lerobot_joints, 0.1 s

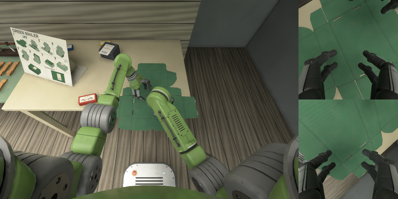R joints -29 -43 84 61 17 -112 96, 444 -89 879, 31 -21 -93, 78 -50 37, 76, tips 18 -49 147, 18 43 147, -18 43 147, -18 -43 147. L joints -8 11 61 18 61 -112 16, 562 28 862, -8 -40 -91, -88 46 -12, 65, tips 19 45 147, 18 -36 147, -18 -36 147, -18 35 147. Torso joints 722. Base. Head 0 59. Camera 99 0 1555, 51 0 -86, 0 -100 0
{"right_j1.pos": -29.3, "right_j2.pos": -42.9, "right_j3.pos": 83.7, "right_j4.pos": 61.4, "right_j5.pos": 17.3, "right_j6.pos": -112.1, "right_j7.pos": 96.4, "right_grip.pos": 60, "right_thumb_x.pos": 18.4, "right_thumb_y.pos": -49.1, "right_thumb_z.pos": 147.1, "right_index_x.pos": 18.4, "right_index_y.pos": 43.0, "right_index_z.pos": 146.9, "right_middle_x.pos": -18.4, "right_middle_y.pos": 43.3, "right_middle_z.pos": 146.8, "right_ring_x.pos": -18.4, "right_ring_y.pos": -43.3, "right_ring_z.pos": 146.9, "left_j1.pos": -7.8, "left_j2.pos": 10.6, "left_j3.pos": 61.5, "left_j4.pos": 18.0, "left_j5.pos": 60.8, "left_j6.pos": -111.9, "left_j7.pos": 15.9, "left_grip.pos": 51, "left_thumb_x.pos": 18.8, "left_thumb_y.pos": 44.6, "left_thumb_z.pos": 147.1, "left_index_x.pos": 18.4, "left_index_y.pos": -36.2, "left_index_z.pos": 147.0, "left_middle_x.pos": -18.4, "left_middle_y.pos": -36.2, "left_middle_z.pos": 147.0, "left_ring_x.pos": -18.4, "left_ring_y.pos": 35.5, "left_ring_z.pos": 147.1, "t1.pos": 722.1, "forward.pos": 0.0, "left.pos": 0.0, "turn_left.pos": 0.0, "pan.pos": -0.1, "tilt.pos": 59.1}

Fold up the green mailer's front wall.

{"right_j1.pos": -39.4, "right_j2.pos": -52.2, "right_j3.pos": 80.8, "right_j4.pos": 73.2, "right_j5.pos": 10.7, "right_j6.pos": -110.5, "right_j7.pos": 89.4, "right_grip.pos": 58, "right_thumb_x.pos": 18.4, "right_thumb_y.pos": -46.1, "right_thumb_z.pos": 147.1, "right_index_x.pos": 18.4, "right_index_y.pos": 41.0, "right_index_z.pos": 146.9, "right_middle_x.pos": -18.4, "right_middle_y.pos": 41.3, "right_middle_z.pos": 146.8, "right_ring_x.pos": -18.4, "right_ring_y.pos": -41.3, "right_ring_z.pos": 146.9, "left_j1.pos": -8.3, "left_j2.pos": 4.4, "left_j3.pos": 66.6, "left_j4.pos": 18.1, "left_j5.pos": 62.8, "left_j6.pos": -106.5, "left_j7.pos": 28.6, "left_grip.pos": 36, "left_thumb_x.pos": 18.8, "left_thumb_y.pos": 35.6, "left_thumb_z.pos": 147.1, "left_index_x.pos": 18.4, "left_index_y.pos": -24.2, "left_index_z.pos": 147.0, "left_middle_x.pos": -18.4, "left_middle_y.pos": -24.2, "left_middle_z.pos": 147.0, "left_ring_x.pos": -18.4, "left_ring_y.pos": 22.5, "left_ring_z.pos": 147.1, "t1.pos": 722.6, "forward.pos": 0.1, "left.pos": 0.0, "turn_left.pos": 0.0, "pan.pos": 0.0, "tilt.pos": 59.1}
